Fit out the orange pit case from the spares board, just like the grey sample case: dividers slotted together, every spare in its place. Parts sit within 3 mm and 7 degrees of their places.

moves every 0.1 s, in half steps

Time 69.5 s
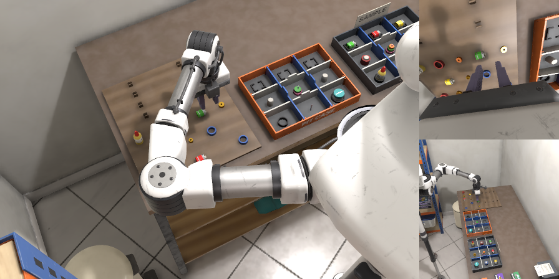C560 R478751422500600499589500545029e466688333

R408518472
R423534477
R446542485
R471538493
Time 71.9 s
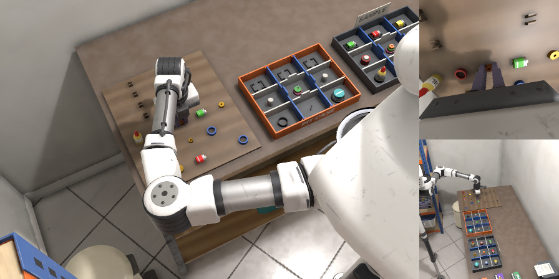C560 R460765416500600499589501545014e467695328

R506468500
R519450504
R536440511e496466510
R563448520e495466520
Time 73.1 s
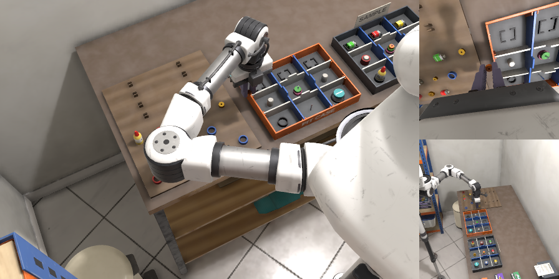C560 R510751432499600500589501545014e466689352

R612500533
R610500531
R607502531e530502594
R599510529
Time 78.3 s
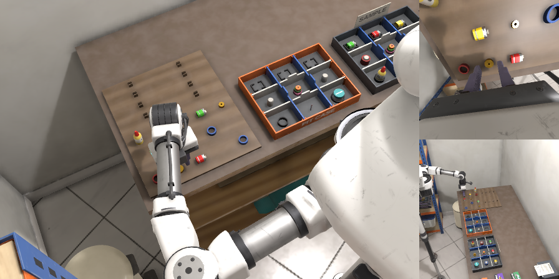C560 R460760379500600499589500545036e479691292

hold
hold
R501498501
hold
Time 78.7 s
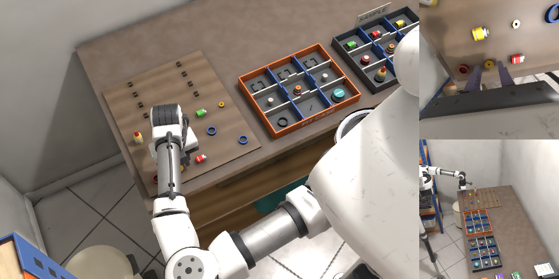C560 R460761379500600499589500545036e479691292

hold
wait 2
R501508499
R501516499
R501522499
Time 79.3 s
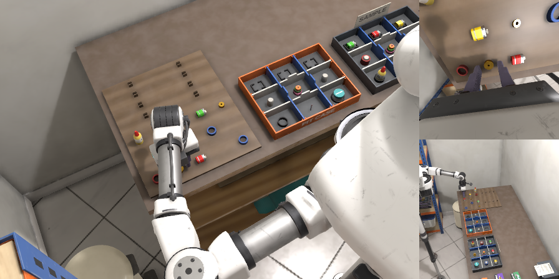C560 R461763379500600499589501545036e479692292

R500522500
hold
hold
R500500500
R500500500501500501464
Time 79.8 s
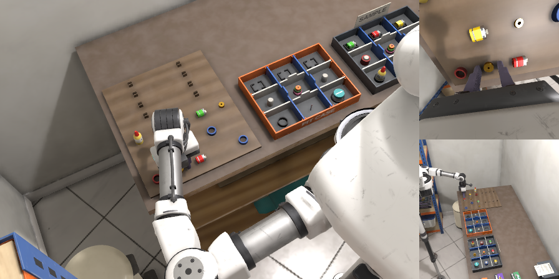C560 R461765379500600499589501545036e479694292

Re501496499
hold
hold
hold
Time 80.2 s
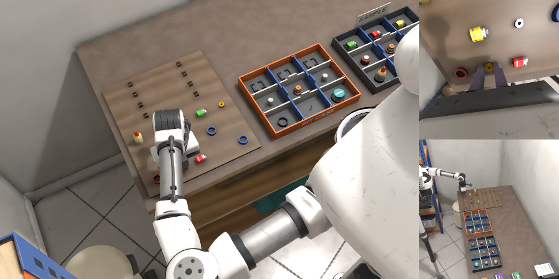C560 R461765379499600500589501545021e479693292

hold
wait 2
R501490501
R504474501
R513454507
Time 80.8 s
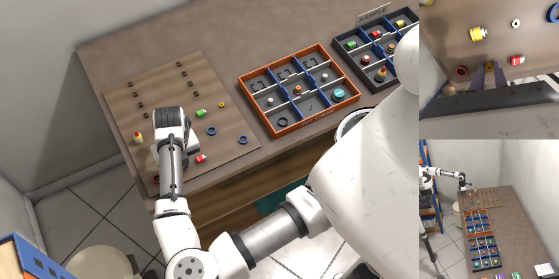C560 R461761379499600500589501545021e479692292

R527442515e493468510
R550446525e489468515
R569460534
R584478542
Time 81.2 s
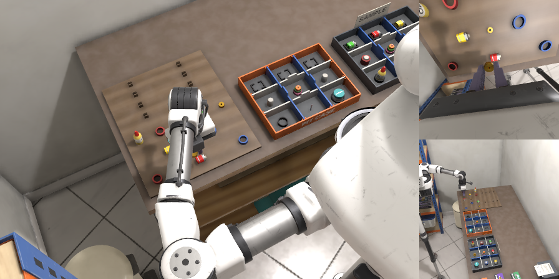C560 R471752384499600500589501545021e477687295

R591490546
R595498547500500497500e473504559
R597500549e470498568
R597500549e470502576
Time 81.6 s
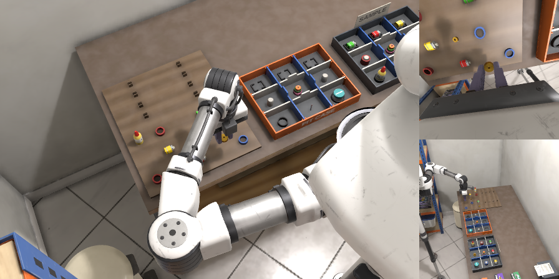C560 R490751395499600500589501545021e471687307

R597500549
R595498547
R597500546
R597500549
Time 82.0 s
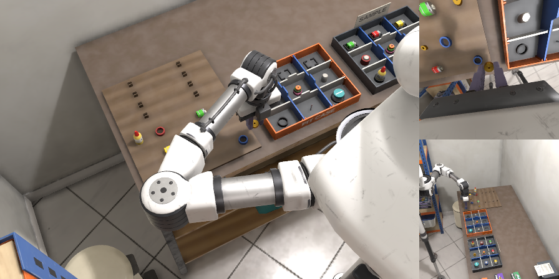C560 R513750406499600500589501545021e466689327

R597500549e495506620
R597500549e502502622
R595500547e512504623
R594500546e523508625
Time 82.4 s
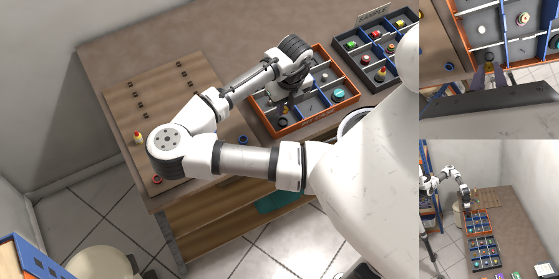C560 R534750417499600500589501545021e466690354

R592502545500500500500e529512619
R584510542e537516608
R572518537e537516589
R546526524e526516554
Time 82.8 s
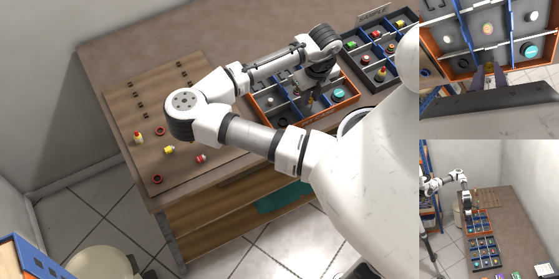C560 R550753425499600500589501545021e473693377

R520526511e512516522
R506514503e500504503
Re500502500
R500500500
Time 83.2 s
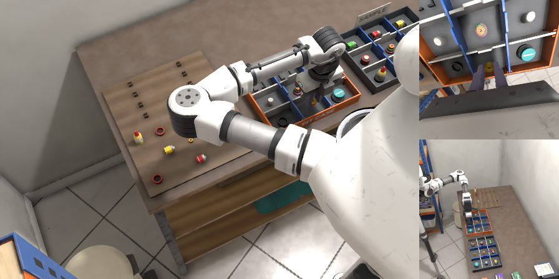C560 R552756426499600500589501545021e475694380

hold
hold
hold
R499500499
hold
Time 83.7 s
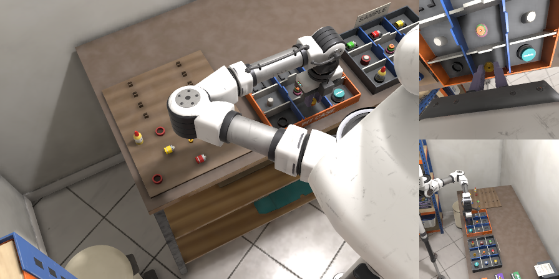C560 R551756426499600500589501545021e475695380

hold
hold
R500506500
R500514500
R500516500
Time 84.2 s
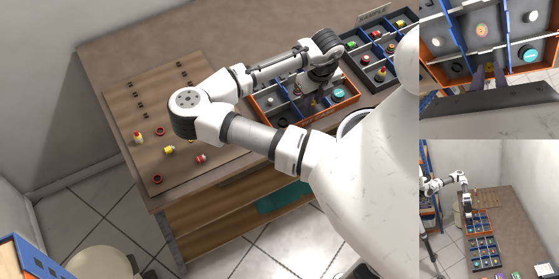C560 R551758426499600500589501545021e475695379

R500518500
R500526500
R500532500
R500530500
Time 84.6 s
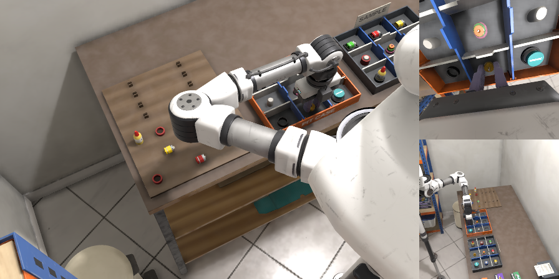C560 R551764426499600500589501545021e475698379

R500524500
hold
R500504500
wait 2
R500502500499500499510
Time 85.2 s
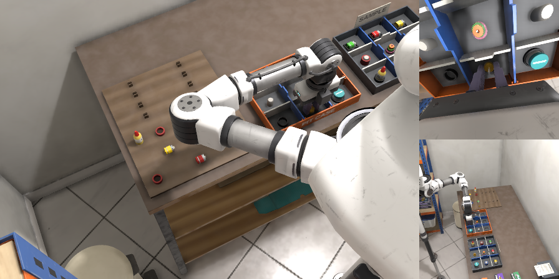C560 R551766426499600500589501545021e475700379

hold
hold
hold
R499492501
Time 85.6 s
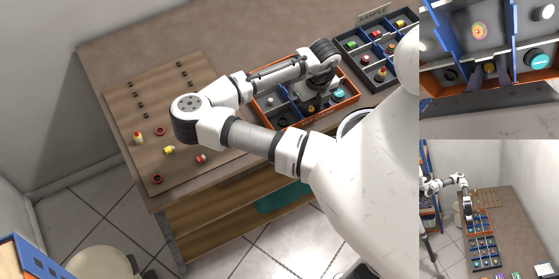C560 R551766426500600500589500545031e475700379

R499480501e499484501
R500462500e497474503
R500442500e499470504
R482440502e490466488
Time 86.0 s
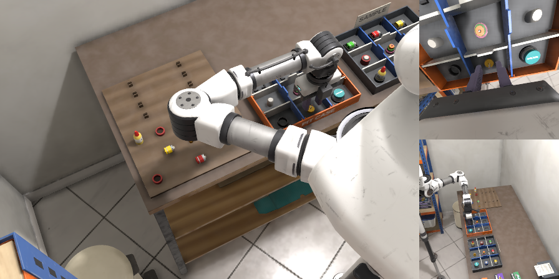C560 R551758426500600500589500545031e475696379

R449454505e479474458
R420474507e471482435
R403488508e470486423
R394496508
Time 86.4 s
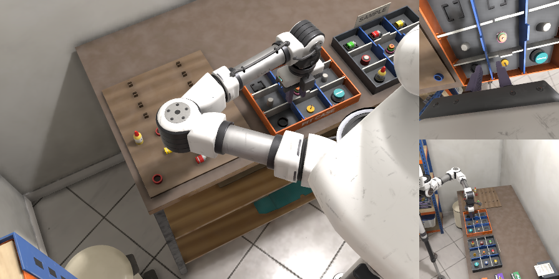C560 R536752427500600500589500545031e470691367

R390498510
R387500510
R387500510
R390504510e492492449
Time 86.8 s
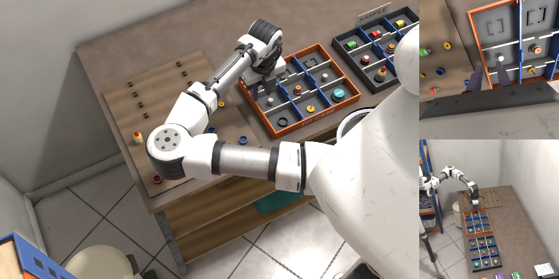C560 R513751429500600499589500545031e466691352

R393508510e494492456
R403518508e497500468
R417532507
R441542505
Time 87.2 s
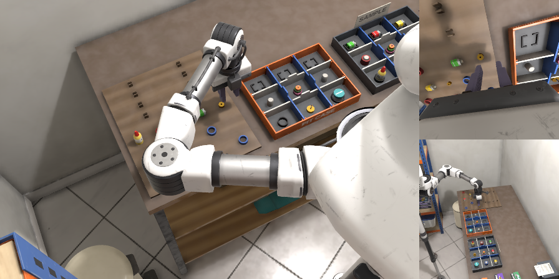C560 R492755430500600499589500545031e466691345

R470540503
R490526502
R497510500
R500502500
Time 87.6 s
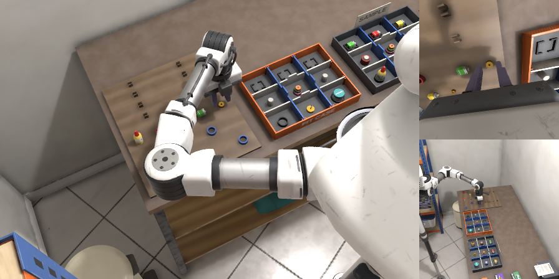C560 R488761431500600499589500545031e466694345

hold
hold
R500508500
R503518500
R503522500
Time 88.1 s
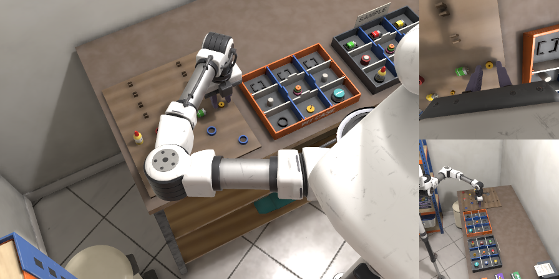C560 R488763431500600499589500545031e466695345

R500520500
R500512500
R500504500
hold
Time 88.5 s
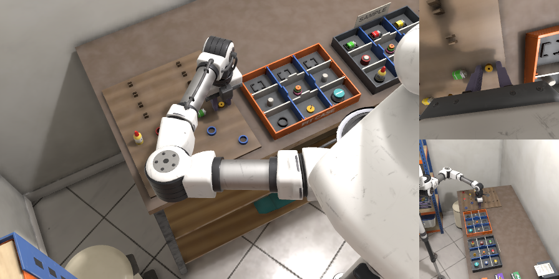C560 R489765431500600499589500545031e466697345

R500500500501500501469
hold
hold
hold
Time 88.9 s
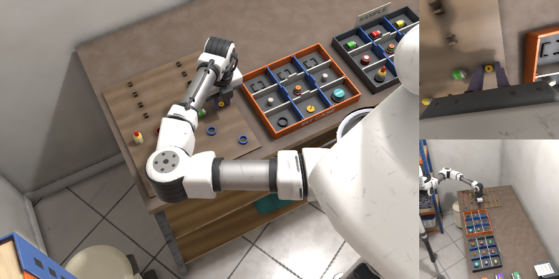C560 R489765431499600500589501545025e466697344

hold
hold
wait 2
R500486500
R506468500e497476503
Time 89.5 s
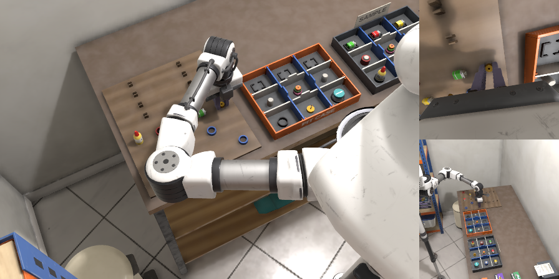C560 R489765431499600500589501545016e466696344

R520448499
R538440497
R565448495
R589464492499500499500
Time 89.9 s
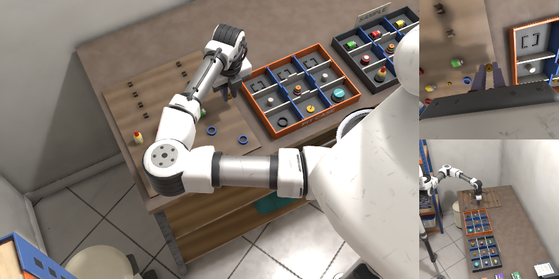C560 R496753430499600500589501545016e466691346

R606482492e504494542
R613494490e506498549
R616500490e511498562
R616500490
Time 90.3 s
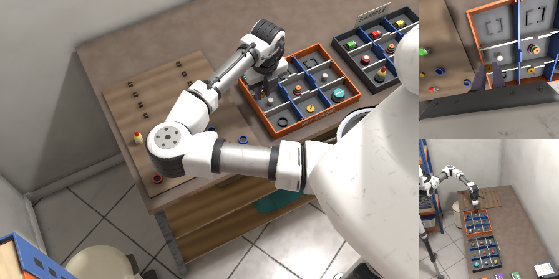C560 R520751429499600500589501545016e467690357

R616500490
R613502490
R604510490
R590518491
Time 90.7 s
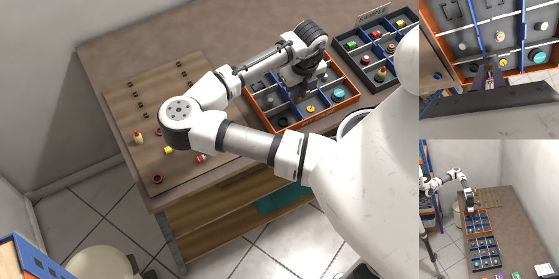C560 R543752427499600500589501545016e472692373

R559524495
R528526499e514512524
R508518500e503504506
hold
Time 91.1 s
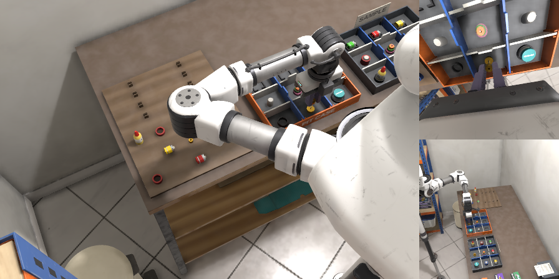C560 R551756426499600500589501545016e475695380

hold
hold
R500506500
R500510500
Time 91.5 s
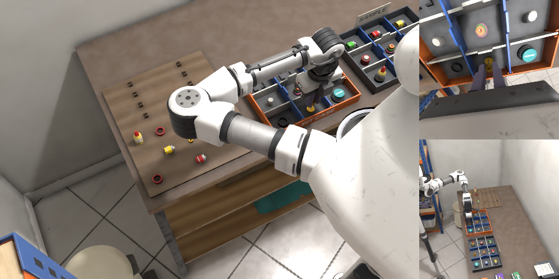C560 R552757426500600500589500545016e475695380

R500514500
R499516501
R500520500
R500524500
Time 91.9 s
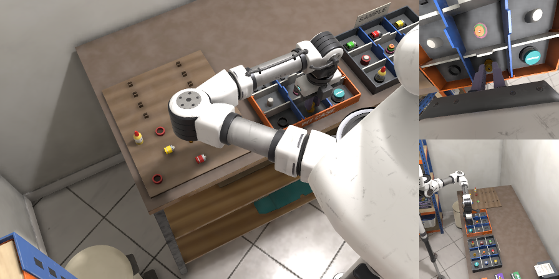C560 R552761426500600500589500545016e475697380

R500522500
R500518500
R500510500
hold
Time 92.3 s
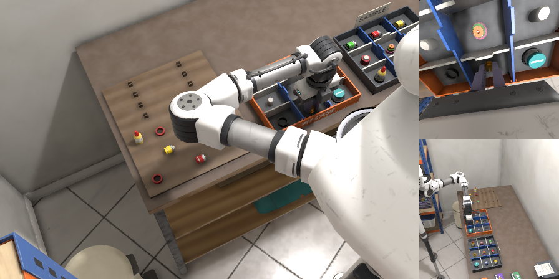C560 R552764426500600500589500545016e475699379

hold
R500500500500500500510
hold
hold
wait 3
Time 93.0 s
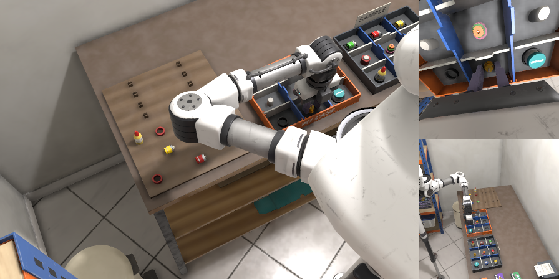C560 R552764426500600500589500545026e475699379

R500494500
R500482500
R497462500
R493444499e493464496
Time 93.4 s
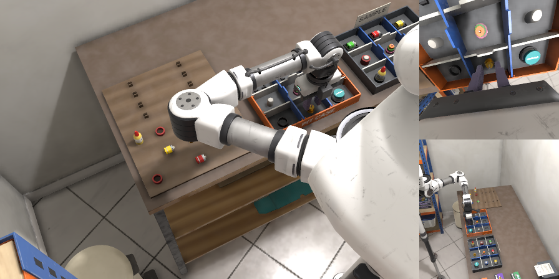C560 R551760426500600500589500545026e475697379

R474444492e485466475
R444460484e474472443
R417480478
R403492473
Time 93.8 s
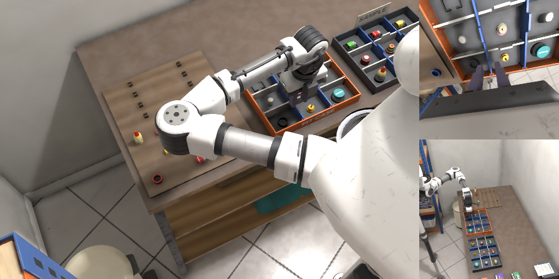C560 R538751422500600500589500545026e470691368

R398496471
R396500471
R394500470e489490394
R393500469e495486397
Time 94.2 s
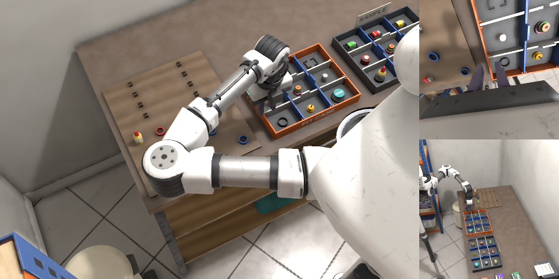C560 R519751417500600500589500545026e465690344

R394500470e501488405
R394502470e505492412
R394500470e508490420
R394500470e512494434
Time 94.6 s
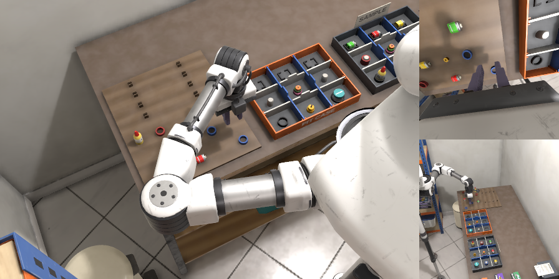C560 R496751410500600500589500545026e466688325

R396502471e512496440
R397508473e512500451
R407518474e510506460
R420532478e509510470
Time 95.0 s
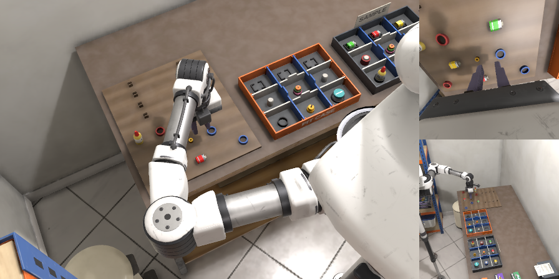C560 R473754403500600499589500545026e469688314

R444542484
R471536493
R491528497
R499512501
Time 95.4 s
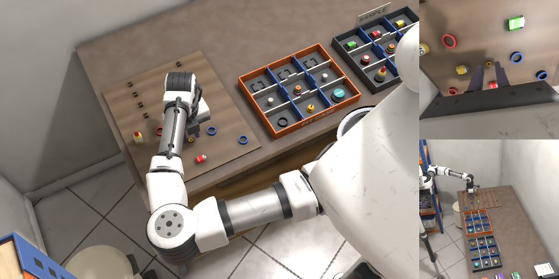C560 R467760401500600499589500545026e470692312

hold
hold
hold
R500508500
R500518500
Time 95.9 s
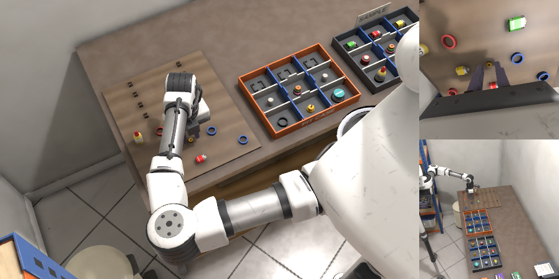C560 R467761401500600499589500545026e470692312

R500522500
R500520500
R500512500
hold
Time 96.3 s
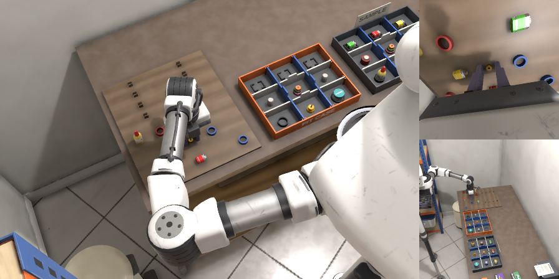C560 R467765401500600499589500545026e470694313

hold
R500500500500500500474
hold
hold
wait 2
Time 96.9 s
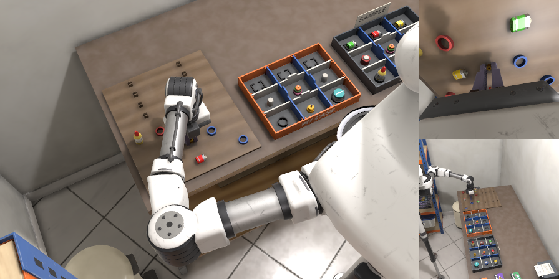C560 R467765401500600499589500545011e470695313

hold
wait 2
R503486500
R506468503
R520450505
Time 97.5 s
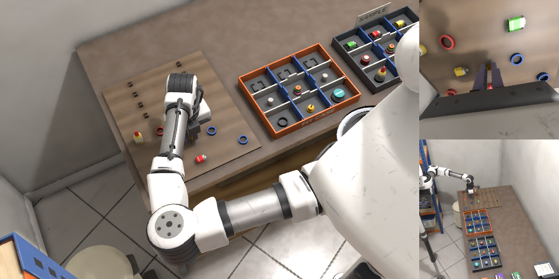C560 R468761402500600499589500545011e470693313

R537440510e495470509
R563448517e492472520
R586464525e490484534
R602482529e488494546
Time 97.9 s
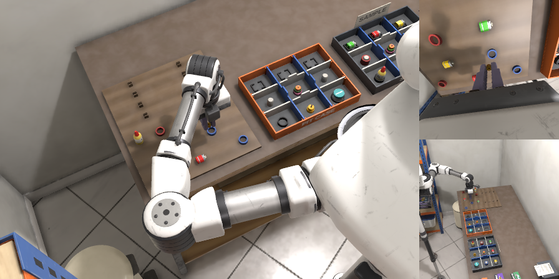C560 R483751406499600500589501545011e468688317

R609494530e487500559
R610500531
R612500533
R613500531
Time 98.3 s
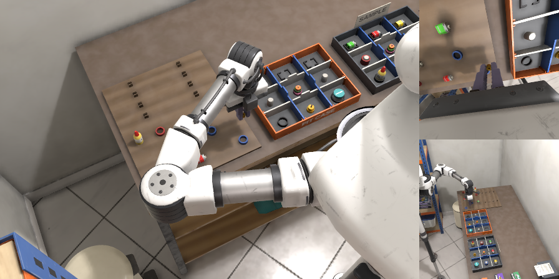C560 R506751413499600499589501545011e466689331

R612500530e499510598
R610500531e504506605
R610502531e513506613
R612502530e518512613
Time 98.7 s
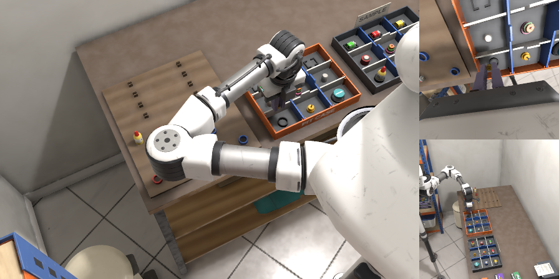C560 R530751420499600500589501545011e466691353

R609502530e528514614
R602510529e534514608
R587518526e535512592
R556524516e528516558
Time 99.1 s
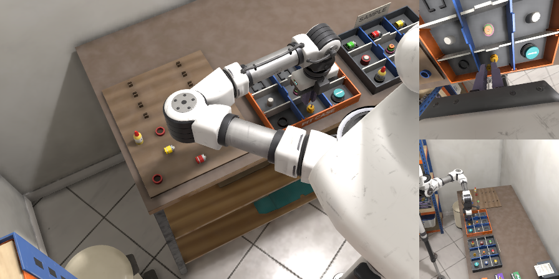C560 R550754426499600500589501545011e473693376

R526526508
R509518503
R501506501
hold
hold
